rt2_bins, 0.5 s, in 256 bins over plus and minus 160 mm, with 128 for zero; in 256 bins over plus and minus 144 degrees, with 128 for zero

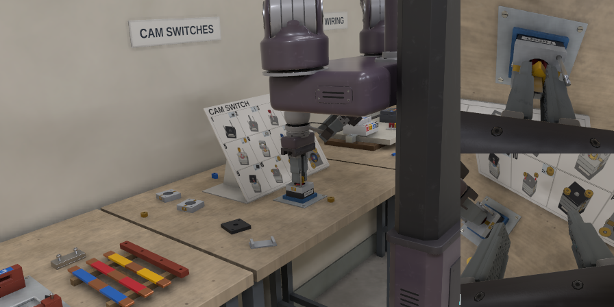R 273 -215 157, 56 49 -67, 66 -75 0, 66. L 254 -65 64, 0 1 -100, -1 100 1, 14. Base. Camera -498 920 466, 70 -67 -25, -71 -70 -8

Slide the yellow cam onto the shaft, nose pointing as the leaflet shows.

0 128 128 128 128 128 128 76 128 128 123 128 128 128 254 128 128 128
